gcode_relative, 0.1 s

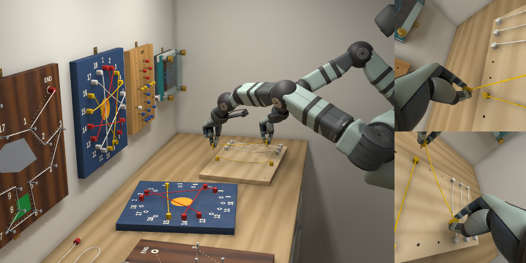R 570 -48 907, 0 0 -100, 97 -26 0, 2, tips 12 28 105, 13 48 106, 6 38 53, -8 36 48. L 710 101 905, 0 1 -100, -97 26 0, 2, tips 12 -29 105, 13 -49 106, 5 -38 52, -8 -36 47. Base. Camera -448 1579 1482, 62 -74 -27, -77 -64 -1

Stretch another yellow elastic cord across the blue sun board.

T1 G91 G1 X-0.4 Y1.7 Z0.3 A-0.2 B0.0 C0.0 S0.1
T2 G91 G1 X-0.4 Y1.7 Z0.1 A-0.2 B0.0 C0.0 S0.0
M100 (base) -4.7 18.3 2.7
